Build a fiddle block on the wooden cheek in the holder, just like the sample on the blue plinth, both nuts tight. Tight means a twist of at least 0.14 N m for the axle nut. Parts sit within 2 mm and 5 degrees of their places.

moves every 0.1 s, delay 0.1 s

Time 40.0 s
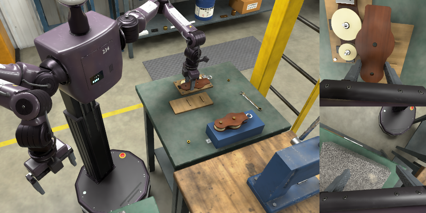C547 R421688352500600500562500578110e355603386 L543747528500600500534500406053e498652580

L503502538500499500500
L502504530
L501506520
L499507511501500499500
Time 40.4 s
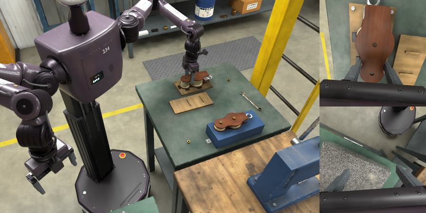C547 R421688352500600500562500578110e355602386 L544748541499600499535500406053e492651583

L499505505
hold
hold
hold
L499502500
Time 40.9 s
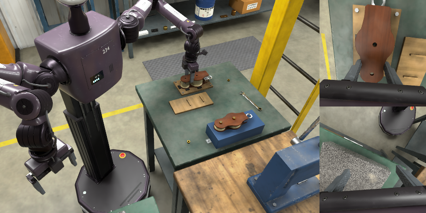C547 R421688352500600500562500578110e355602386 L544750542500600500535500406053e491650583

L499504499
L499504499
L499503500
L499503501
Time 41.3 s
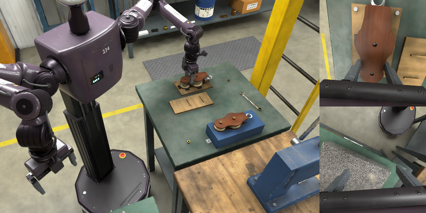C547 R421688352500600500562500578110e355602386 L544752542500600500535500406053e492650583

L499503501
L499504500
L499506500
L499507500e502504500
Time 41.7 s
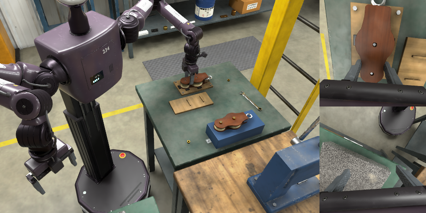C547 R421688352500600500562500578110e355602386 L544754542500600500535500406053e492650583

L499507500
L499505500
L498502500
hold
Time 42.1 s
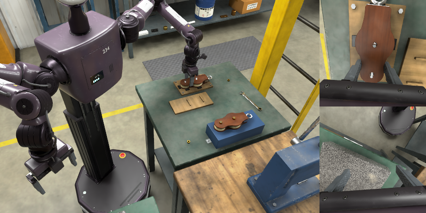C547 R421688352500600500562500578110e355602386 L544757542500600500535500406053e493651583

hold
hold
L499501500500500500515
hold
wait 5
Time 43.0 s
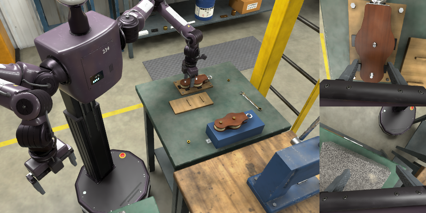C547 R421688352500600500562500578110e355602386 L544757542500600500535500406068e494651582

hold
L499488501500500500464
L502477501500497500500
L515476503499484500500
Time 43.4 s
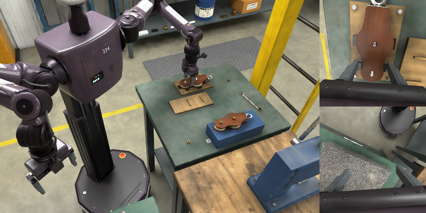C547 R421688352500600500562500578110e355602386 L544754542500600500536500407068e493651583

L531480505500471500500
L544488507500463500500
L551495508500460500500
L553499509500459500500
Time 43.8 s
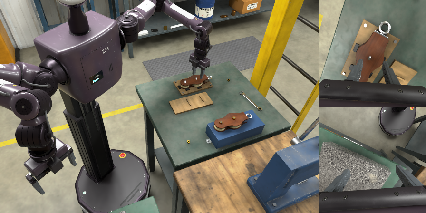C547 R421688352500600500562500578110e355602386 L559747545500600500574500433039e498652581

L552499509500459500500
L551499510501459500500
L550499509501460500500
L548500508501462499500
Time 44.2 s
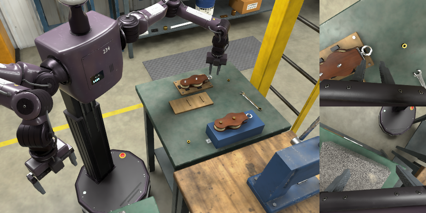C547 R421688352500600500562500578110e355602386 L583747550499600500599501489032e514653570

L544502507501465499500e535503456
L536506507501470499500e532505453
Re501502497 L530508506501475499500e527511450
L517513504500481500500e519514457
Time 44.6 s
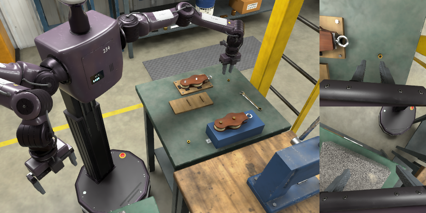C547 R421688352500600500562500578110e354602385 L601749553499600499592501539032e530656551

L510510502500486499500e510514471
L503506502501493499500e504509485
L499502502501498499500e501505495
hold
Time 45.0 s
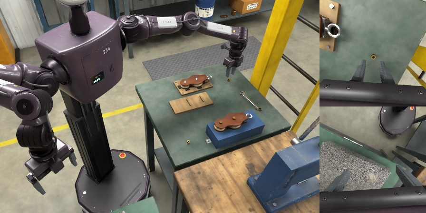C547 R421688352500600500562500578110e354603385 L606753554500600500584500554032e535661539

hold
L499507500500489500500
L500516500500478500500
L499520499500476500500
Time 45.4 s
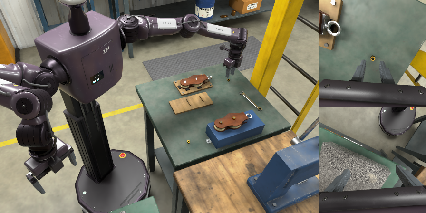C547 R421688352500600500562500578110e354603385 L606756554500600500577500564032e536663537

L499519500500478500500e499516489
L498515501500487500500e498510496
L497510501500496499500e499508497
L498505500e499506497
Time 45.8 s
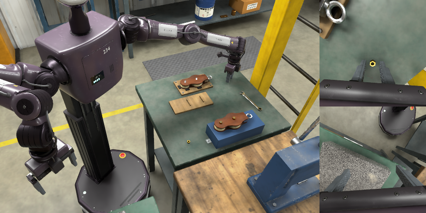C547 R421688352500600500562500578110e354603385 L606764554499600500558501581032e536670531

Le500502498
hold
L498498499500500500500
L498498500
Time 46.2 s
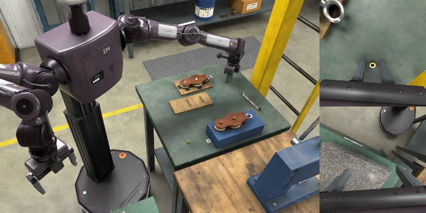C547 R421688352500600500562500578110e354603385 L606765554500600500558500582032e536672531

hold
hold
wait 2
L497498500
hold
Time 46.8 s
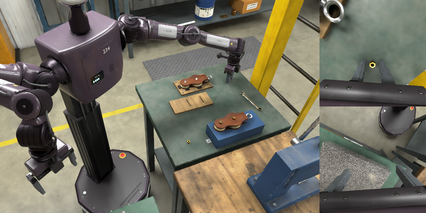C547 R421688352500600500562500578110e354603385 L606765554500600500558500582032e536672530

L497498499
hold
hold
hold
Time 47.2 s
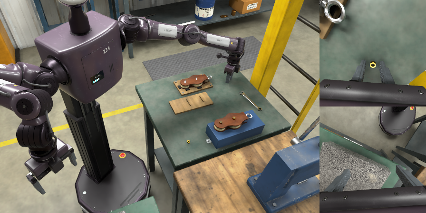C547 R421688352500600500562500578110e354603385 L606765554500600500558500582032e536671531

L498499500500500500468
hold
hold
L497498500
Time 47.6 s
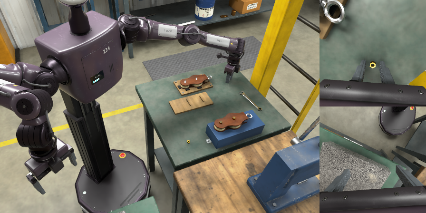C547 R421688352500600500562500578110e354603385 L606765554500600500558500582032e536672531

hold
hold
hold
hold
L498492499500499500500e501492505
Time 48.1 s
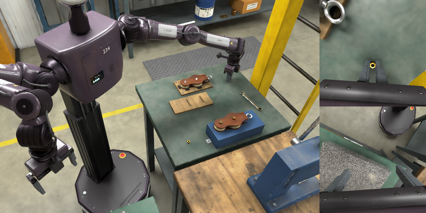C547 R421688352500600500562500578110e354603385 L606765554500600500558500582012e536671531

L498479499500498500500e501478514
L493466500500490500500e497467529
L484456499500478500500
L474458497500472500500
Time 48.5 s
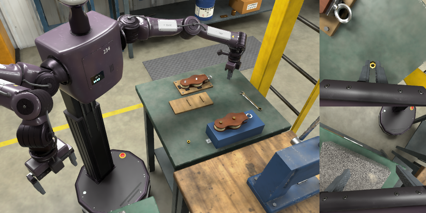C547 R421688352500600500562500578110e354603385 L606757554500600500552500586012e535662539

L466471496499473500500
L461482495499474500500
L454489493500472501500
L446495492500468501500
